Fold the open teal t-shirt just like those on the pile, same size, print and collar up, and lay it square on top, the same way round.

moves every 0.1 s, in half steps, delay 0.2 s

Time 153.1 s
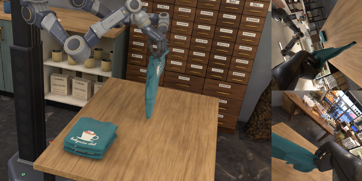C527 R533625585501600500597498474001t516542621i520559625m504559624r487555622l472556609e447619564 L555644670551546427582500557000t517456622i522441626m504447623r488448622l473447609e480628743

L497498499
hold
L497498499
hold
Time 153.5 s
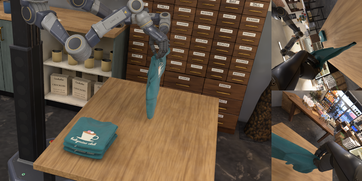C527 R534625584502600500597498474001t516542621i520559625m504559624r487555622l472556609e448618565 L556644670551546428582500558000t517456622i522441626m504447623r488448622l473447609e481627742

hold
hold
hold
hold
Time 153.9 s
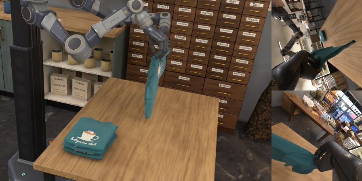C527 R534625584502600500597498474001t516542621i520559625m504559624r487555622l472556609e448618565 L556644670551546428582500558000t517456622i522441626m504447623r488448622l473447609e481627742

hold
hold
hold
hold
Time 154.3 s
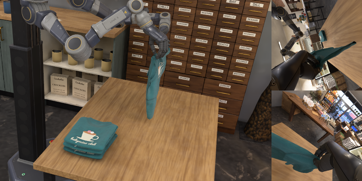C527 R534625584502600500597498474001t516542621i520559625m504559624r487555622l472556609e448619565 L556644670551546428582500558000t517456622i522441626m504447623r488448622l473447609e481627742

hold
hold
hold
hold
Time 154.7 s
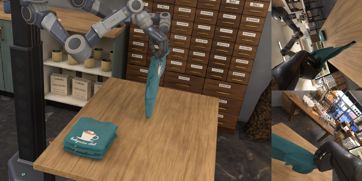C527 R534625584502600500597498474001t516542621i520559625m504559624r487555622l472556609e448619565 L556644670551546428582500558000t517456622i522441626m504447623r488448622l473447609e481627742

R494504502 L496506501
R492512503 L496514501
R491516501 L496516501
R491516501 L496516501
R489516502 L494516502
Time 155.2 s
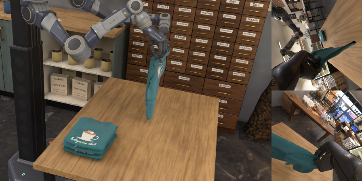C527 R534627585502600500597498475001t516542621i520559625m504559624r487555622l472556609e448620565 L556646670551546428582500558000t517456622i522441626m504447623r488448622l473447609e481628742

R489516502 L493516500
R488516501 L491516501
R487516502 L491516501
R488516503 L492516503
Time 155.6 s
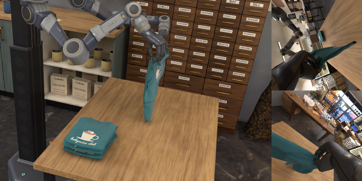C527 R532631585502600500597498474001t516542621i520559625m504559624r487555622l472556609e446623564 L556650670551546428582500558000t517456622i522441626m504447623r488448622l473447609e480630741

R488516503 L491516501
R485514503 L489514502
R482514502 L488512503
R482514502 L488510503
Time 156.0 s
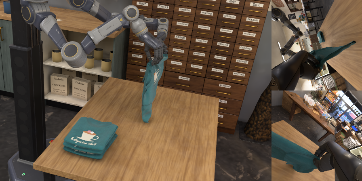C527 R530635586502600500597498475001t516542621i520559625m504559624r487555622l472556609e444627564 L554654670551546428582500558000t517456622i522441626m504447623r488448622l473447609e479633741

R483514504 L485508503e496502508
R481510503 L483508504501500502500
R477510506 L480506506
R474510505 L477506506
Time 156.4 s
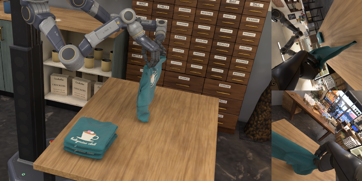C527 R527638586502600500597498475001t516542621i520559625m504559624r487555622l472556609e441630564 L552657671551546428582500558000t517456622i522441626m504447623r488448622l473447609e476635743

R474508505 L474506505502498499500
R474508505 L471506507503498501500
R473508506e487508494 L471504507
R470510506 L469504508
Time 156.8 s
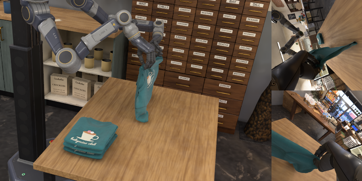C527 R522641588502600500597498474001t516542621i520559625m504559624r487555622l472556609e438634564 L548659672551547428581500558000t517456622i522441626m504447623r488448622l473447609e472638746

R470510506 L468504507501498502500
R470510506 L468506507
R471512507501500502500 L469508508503498501500
R471514507 L471508507503498501500e478508514
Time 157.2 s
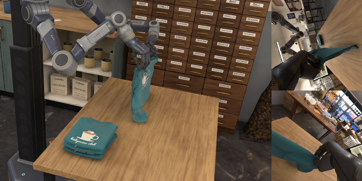C527 R516643589502600500597498474001t516542621i520559625m504559624r487555622l472556609e434637563 L541660674552548429581500559000t517456622i522441626m504447623r488448622l473447609e467642748

R472516504 L473508506501498502500
R472516504 L473510506501498502500
R471518507 L473512506504498502500
R471522507 L474512505504496502500
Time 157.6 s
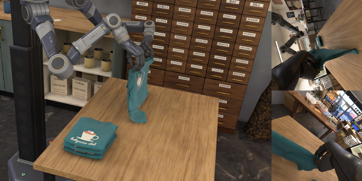C527 R510646590501600500597499474001t516542621i520559625m504559624r487555622l472556609e430641563 L535662675553550431580500561000t517456622i522441626m504447623r488448622l473447609e461645751

R472524504 L476514507501496502500
R473524506 L473516506502496503500
R473526506 L474518505504496502500
R473528506e468520507 L476518507504494502500
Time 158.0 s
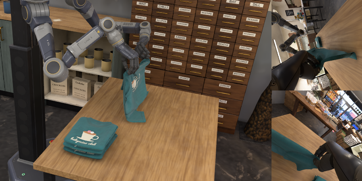C527 R504651592501600500597499474001t516542621i520559625m504559624r487555622l472556609e424646564 L530665677554551433578500563000t517456622i522441626m504447623r488448622l473447609e455648752

R472528504e468520507 L474518505504494502500
R470528506e467524512 L474518505504494502500
R471528507e467524515 L476518507504494502500
R473528506 L477518506502494503500
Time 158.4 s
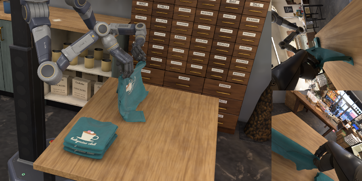C527 R498658593501600500597499474001t516542621i520559625m504559624r487555622l472556609e417652566 L525670678555554437575500566000t517456622i522441626m504447623r488448622l473447609e448652752

R474526505 L477518506502496503500
R483516504 L485510503t501484493
L493502500501498502500
hold
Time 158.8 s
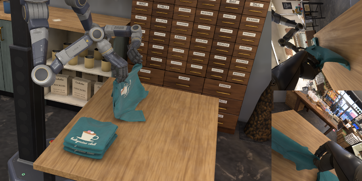C527 R492664594501600500597499474001t516542621i520559625m504559624r487555622l472556609e409657570 L520674679557557441572500569000t517456622i522441626m504447623r488448622l473447609e442655751

L500498500r500501500
Lm501503499
hold
hold
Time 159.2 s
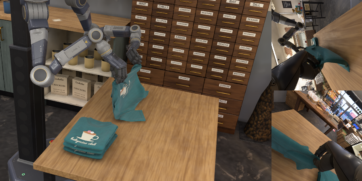C527 R492665594501600500597499474001t516542621i520559625m504559624r487555622l472556609e408658571 L519675679557558441572500570000t517456622i522441626m504447623r488449622l473447609e441655751

hold
hold
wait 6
Re501516526
R497498499499500498500e502528547
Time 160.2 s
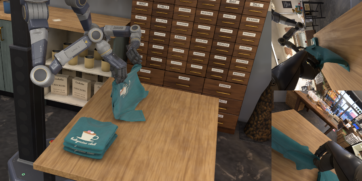C527 R492665594501600500597499474001t516542621i520559625m504559624r487555622l472556609e408658570 L520675679557558441572500570000t517456622i522441626m505447624r488449622l473447609e441655751

Re503526551 Le502496506
Re505520547
R497500499e506518544
Re504514543
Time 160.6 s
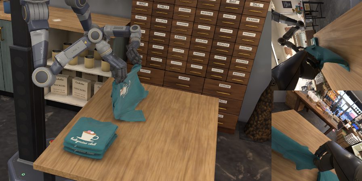C527 R492665594502600500597498474001t516542621i520559625m504559624r487555622l472556609e408662579 L519675679557558441572500570000t517456622i522441626m505447624r488449622l473447609e441655752

Re505512540
R494502499e502510535 L494500502
R489504502e493508526 L489502502502498499500
R485506503e487506521 L485502503503496501500
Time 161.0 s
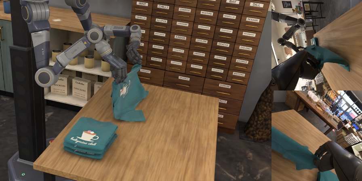C527 R492665594502600500597498474001t516542621i520559625m504559624r487555622l472556609e409666588 L520675679557558441572500570000t517456622i522441626m505447624r488449622l473447609e441655752

R481508503 L481504503502496503500
R479510504 L479506504502494503500
R479510504 L479506504504494502500
R479512504 L478506503504494502500
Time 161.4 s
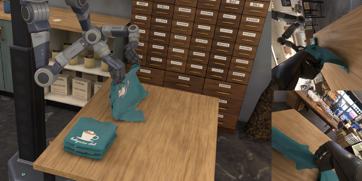C527 R489666595502600500597498474001t516542621i520559625m504559624r487555622l472556609e406668594 L517676680558559443570500571000t517456622i522441626m505447624r488449622l473447609e438656751

R476514504 L477508506502494503500
R474516505 L474510505502494503500
R474516505 L474510505504494502500
R473516506 L474508505504494502500
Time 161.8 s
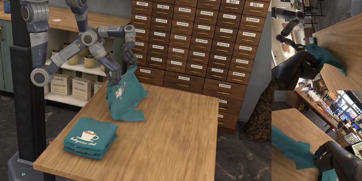C527 R485669596502600500597498474001t516542621i520559625m504559624r487555622l472556609e400669598 L512678681559561447566500575000t517456622i522441626m505447624r488449622l473447609e432659750

R473518506 L474510505502492503500
R471520507 L473514506503492505500e467508491
R471520507 L473514506503494505500
R471522507 L473514506503494505500
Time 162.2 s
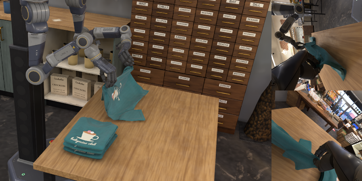C527 R479673597502600500597498475001t516542621i520559625m504559624r487555622l472556609e392670606 L507680682561564452562500578000t517456622i522441626m505447624r488449622l473447609e424662746

R471524507 L473514506503492505500e469492511
R470524506 L474516505504492502500e481460565
R468526507 L473520506504494502500e494438595
R469528508 L472520509503494505500e499434585
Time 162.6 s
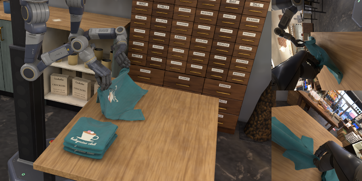C527 R473679599502600500597498475001t516542621i520559625m504559624r487555622l472556609e383670616 L502684684561567457558500582000t517456622i522441626m505447624r488449622l473447609e417662746

R471526507 L474520508502492506500e501442567
R471526507 L474520505502492503500e501450552
R470528506 L474520505502494503500l500501500e501456540
R471528507500502500500 L474520505502494503500e501462531
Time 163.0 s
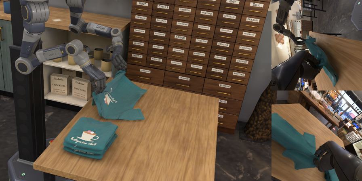C527 R467685601502600500597498475001t516542621i520559625m504559624r487555622l472556609e373666626 L496689686561570462553500585000t517456622i522441626m505447624r488449622l473447609e416648764

R471528507 L476520507502494503500e502466525
R473526506 L477520506503496505500e502472521
R474526505e466480511 L476518504503496505500i498515495e503478515
R474526505e467484501 L478518503502496503500e502480513
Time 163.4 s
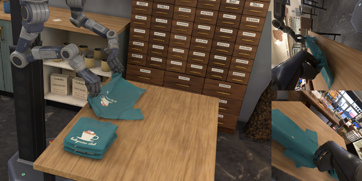C527 R461691603502600500596498474001t516542621i520559625m504559624r487555622l472556609e365661635 L491694687560572466549500587000t517456622i522441626m505447624r488449622l472448609e416640771

R476524504 L479516504502496503500e502480513
R477524506 L481516503502496503500e502484511
R479524504 L482516505502496503500i499515494e501486509
R481522503 L482516505502498503500e502488506
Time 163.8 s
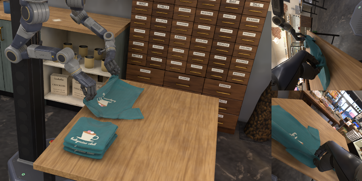C527 R456697604502600500596498474001t516542621i520559625m504559624r487555622l472556609e358656637 L486698688559575470546500589000t517456623i521441626m505447624r488449622l472448609e416635774

R481520503 L483514504502498503500e501490504
R482520505 L485514503502498503500e501492504
R483518504 L485512503502498503500e501494504
R485516503 L487512502501498502500e503492505
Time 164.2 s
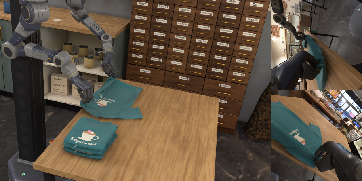C527 R451702605502600500596498474001t516542621i520559625m504559624r487555622l472556609e353652639 L482702689557577472544500590000t517456623i521441626m505447624r488449622l472448609e416632776

R487514502 L488510501501498502500e506490506
R488510501 L491508501e508492504
hold
hold
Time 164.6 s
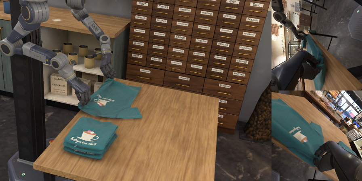C527 R448706606502600500596498474001t516542621i520559625m504559624r487555622l472556609e350649640 L479705690556578474542500591000t517456623i521441626m505447624r488449622l472448609e417631777

R499500498
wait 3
R501500497
L499500498
hold
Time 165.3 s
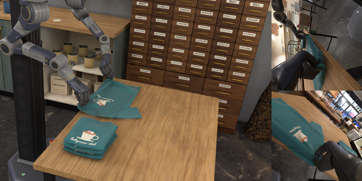C527 R448706606502600500596498474001t516542621i520559625m504559624r487555622l472556609e350649641 L479705690556578474542500591000t517456623i521441626m505447624r488449622l472448609e418630777

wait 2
Lm500503499
Rt501507497i500494498m500499499r500503500l500504500 Lt500491496i499509496m500498500r499496500l499496501
Rt500493501i501504500m500506500r500509500l500508500 Lt499507500i499498498m500489501r500489500l499488501
Rt499482503i501511501m500511501r500513500l500514500 Lt499520502i500489499m500487501r500485500l500481500
Rt499480503i501512501m500511501 Lt499522502i500487500m500485501r500484500
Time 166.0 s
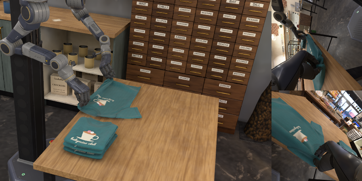C527 R448706606502600500596498474002t516542622i520559625m504560625r487557622l472559609e350649640 L479705690556578474542500591000t516456622i521441626m504446624r487447622l472445610e418630777

Rr500508500l500509500 Lm500489501r500489500l500490499
Rt500495500i500503500r500505500 Lt500506500i500496500m500494500l501496500
Lt500501500m500498500
Li500501500
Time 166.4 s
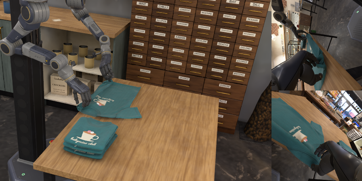C527 R448706606502600500596498474034t515522624i521571626m504571625r487570622l472572610e350649640 L479705690556578474542500591034t515478624i521428625m504429625r487429622l472427609e418630777

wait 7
Rt500498500i500502500m500502500r500502500l501502500 Lt500502500i500498500m500498500r500498500l500498500
R499496498 L494496502
R499488498 L487490506r500498500e494484509
R497480499 L481484508e497472514
R498472501e494500492 L481480508e501466516
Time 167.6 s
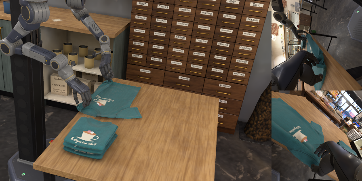C527 R448706606502600500596498474036t515521624i521573626m504573625r487573622l473575610e350649640 L479705690556578474542500591036t515479624i521428625m504427625r487427622l473425610e417630777

R500462500 L486468507e508456519
R499454498 L488458503e521446520
R499448498 L494448502e533434521
R499446498 L499442498e531434518
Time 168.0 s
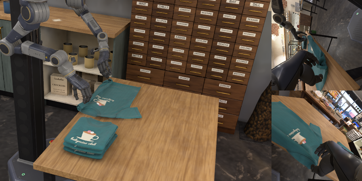C527 R448700606502600500596498474037t515521624i521573626m504574626r487574622l473575610e349649639 L475700692556578474542500591038t515479624i521427625m504426625r487426622l473424610e418622781

R499450498 L501448497e519448511
R499458498 L499458498
R499474498 L499474498
hold
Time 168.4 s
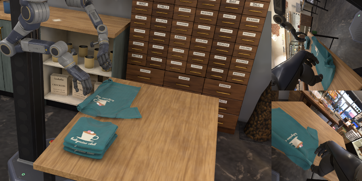C527 R448688606502600500596498474037t515521624i521573626m504574626r487574622l473575610e350650639 L475688692556579474542500591038t515479624i521427625m504426625r487426622l473424610e424609785

hold
hold
hold
Le484514498
Le469526497
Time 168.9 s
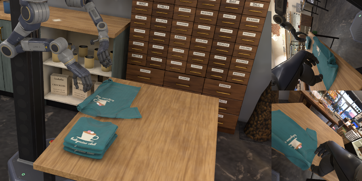C527 R448685606502600500596498474037t515521624i521574626m504574626r487574622l473575610e351651639 L475685692556578474542500591038t515479624i521427625m504426625r487426622l473424610e423606785

R499500498t500497500i500502500m500502500r500502500l500502500 L499498498500498500500t500502500i500498500m500498500r500498500l500498500e472526494
R503500498 L502498496499494503500e486516497
R509500496 L508498494498490504500i500498500e501510497
R511500495 L513498494497488507500e513500501
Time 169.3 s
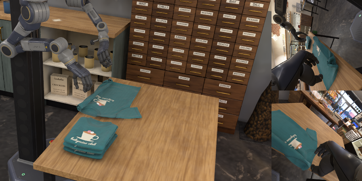C527 R448685606502600500596498474038t515520624i521574626m504574626r487574622l473576610e351651639 L475685692556578474542500591038t515480624i521427625m504426625r487426622l473424610e419610784

R513498494 L513498494497486507500e520494501
R514498493 L513498494499484506500e526488502
R514500493 L513498491497482507500e533486502
R516500494 L515496490497482507500e542482501
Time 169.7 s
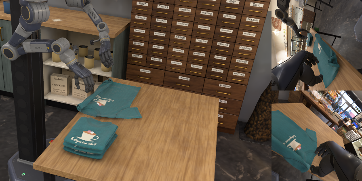C527 R451685605502600500596498474042t515518624i521575626m504575626r487576622l473577610e355654637 L477685691555580477533504594041t515481624i521425625m504424625r487424622l473423610e421611784

R517498493 L516498492497482507500e545480499
R519498492 L517496489496480508500e523498499
R520498494 L517496489494478509500e479540494
R520500494500498500500 L518498491494476509500e452570489
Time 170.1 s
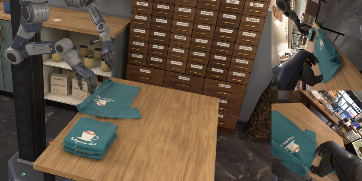C527 R455685604502600500596498474042t515518624i521575626m504575626r487576622l473577610e359658634 L481685690553583483520507598041t515481624i521425625m504424625r487424622l473423610e430607784

R519500492 L519498492497474509500e452578482
R521498491 L521496491495474511500e463570477
R522498493 L522498490495474511500e476560475
R523500492 L524500489495474511500e485556474
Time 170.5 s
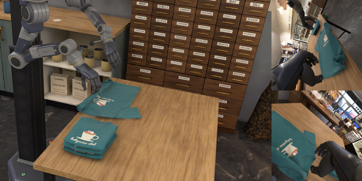C527 R460685603501600499597498475042t515518624i521575626m504575626r487576622l473577610e365663630 L485685688550586489501512599041t515481624i521425625m504424625r487424622l473423610e423620782

R523500492 L524500489495472511500e491554472
R522500493 L524500489495472511500e497552471
R523502492 L524502489495472511500e502548470
R526504492 L527504489493470512500e507546467
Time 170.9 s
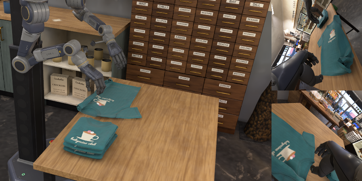C527 R465685601501600499597499475042t515518624i521575626m504575626r487576622l473577610e371666625 L491685687544590495480515597041t515481624i521425625m504424625r487424622l473423610e419632776

R526506492 L527506489493470512500e511542466
R525510491 L526510488495472511500e514540467
R525512491 L526512488495472511500e517536467
R525514491 L524512489495472511500e519532468
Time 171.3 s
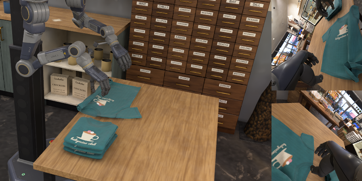C527 R471686600501600500597499475042t515518624i521575626m504575626r487576622l473577610e377668620 L497686685536593500457517589041t515481624i521425625m504424625r487424622l473423610e421643769

R523516492 L522514490495472511500e519528471
R520516494 L519514492495474511500e518524473
R516516494 L517514493495474511500e513524472
R514516496 L513514494495474511500
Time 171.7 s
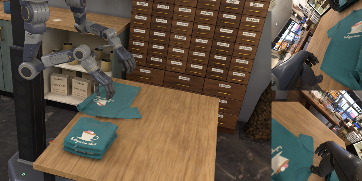C527 R477689598501600500597499475042t515518624i521575626m504575626r487576622l473577610e381670616 L503689682527596503438515577041t515481624i521425625m504424625r487424622l473423610e425650762

R511516495 L509514496495474511500
R506516498500500500500 L508514497494474509500
R503516498 L505514497496476508500
R503516498 L503516498496478508500e507512481
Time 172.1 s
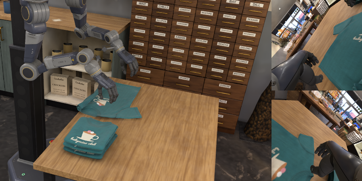C527 R481693597501600500597499475042t515518624i521575626m504575626r487576622l473577610e383670614 L506693681518598504422512562041t515481624i521425625m504424625r487424622l473423610e426656755

R502518499 L503518498497480509500e512506489
R502518499 L504516499497480507500e504510481
R502518499 L502516499497482507500e495514474
R501518497 L501516497497484507500
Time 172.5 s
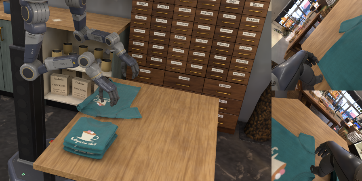C527 R482697597501600500597499475042t515518624i521575626m504575626r487576622l473577610e383670615 L507697681510599502412508547041t515481624i521425625m504424625r487424622l473423610e426660749

R499516498 L500516500497484507500
R498514501 L500514500496486505500
R498514501 L500512500498488504500
R498512501 L500512500499488506500
